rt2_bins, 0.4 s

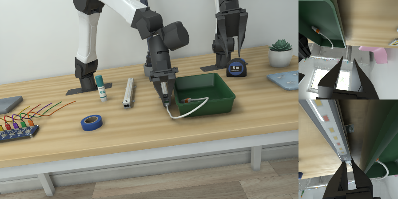R 363 -5 14, 50 -3 -87, 7 100 1, 15. L 355 212 132, 72 -21 -66, 32 95 4, 30. Camera 1000 -76 317, -91 3 -40, 9 99 -15

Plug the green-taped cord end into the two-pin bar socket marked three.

0 128 128 128 128 128 128 238 128 128 128 128 128 128 153
